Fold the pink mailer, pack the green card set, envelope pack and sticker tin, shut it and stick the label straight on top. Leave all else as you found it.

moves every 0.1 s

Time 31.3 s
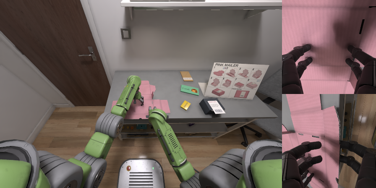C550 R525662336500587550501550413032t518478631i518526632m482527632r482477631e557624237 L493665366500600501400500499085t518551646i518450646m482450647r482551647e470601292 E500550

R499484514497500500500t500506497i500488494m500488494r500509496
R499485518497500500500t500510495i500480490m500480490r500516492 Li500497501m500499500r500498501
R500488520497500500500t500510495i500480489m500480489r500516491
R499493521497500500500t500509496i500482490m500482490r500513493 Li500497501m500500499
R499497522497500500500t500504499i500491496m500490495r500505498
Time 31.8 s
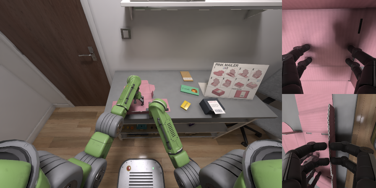C550 R525656344499589545501545411000t518490625i518506622m482509623r482495621e552622247 L493665366501600501400501498088t518551647i518447647m482449647r482551647e470601292 E500550

R499503522496500500500t500503500i500496500m500493498r500503501
R500510521495500500500t500506500i500495501m500492500r500505501
R500516520495500500500t500494505i500510508m500508509r500491508 Li500501500
R501520517495500499500m500511510r500491508
R501520510496500499500i500511507m500514510r500492507 Li500502500
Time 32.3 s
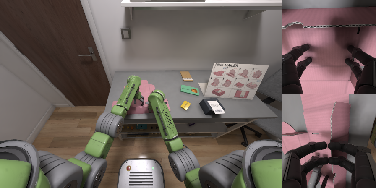C550 R524658354499592539501539408005t518487629i518509627m482507626r482489628e549621260 L493666366500600502400500498089t518551647i518446646m482449646r482550647e470601292 E500550

R501513502i500508505m500515509 Li500503501
R500496490i500502501m500510506
R500486477m500510506 Li500504501
R500484471498500499500m500505503 Lr500499501
R500488469495500499500m500499500 Li500505501
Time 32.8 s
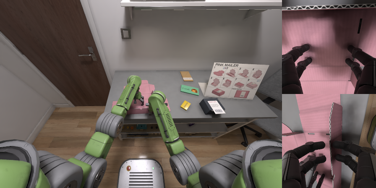C550 R525655348499593538501538407015t518485630i518516631m482523636r482485631e550620255 L493665366500600501400500498088t518551647i518447646m482449646r482551646e470601292 E500550

R500492468492500500500m500494496
R501495469491502500500t500502501m500490496r500503500 Lr500499501
R507495477491513502500t500504501m500490497r500505500 Li500505501
R514495486492525504500t500504500m500492498r500505500 Li500506502
R519494492493532506500t500504500m500493499r500505500
